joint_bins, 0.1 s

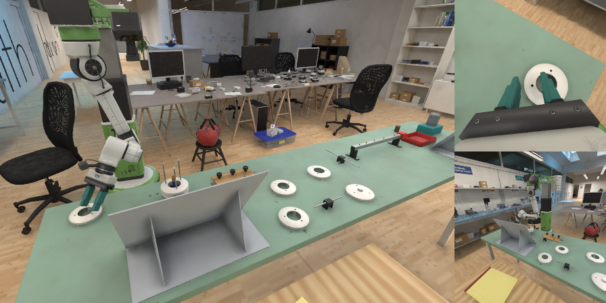R joints -121 15 108 114 -47 -82 -141, 733 -14 60, 46 -46 -76, -60 -79 12, 42. Torso joints 508. Base. Camera 1507 280 616, -86 25 -45, 28 96 0

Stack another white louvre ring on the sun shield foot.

128 129 129 127 128 130 128 114 128 128 128 128
